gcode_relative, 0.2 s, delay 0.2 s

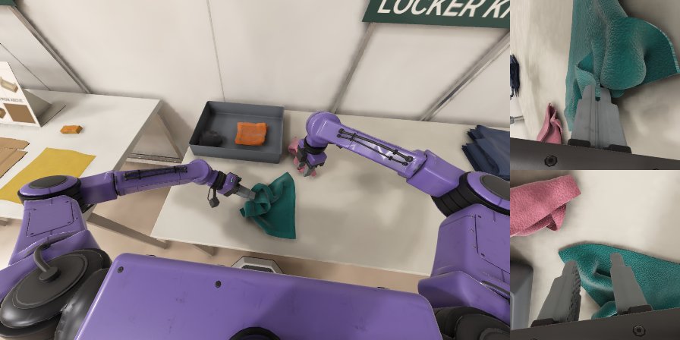R 493 -133 943, -1 0 -100, -91 -42 1, 34. L 392 57 874, -7 -84 -53, 4 53 -85, 3. Base. Head 7 57. Camera 120 9 1485, 54 7 -84, 12 -99 0

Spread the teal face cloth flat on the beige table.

T1 G91 G1 X9.7 Y11.5 Z-11.0 A-0.1 B0.0 C4.6 S33.9
T2 G91 G1 X0.0 Y0.0 Z0.0 A0.0 B0.0 C0.0 S0.0
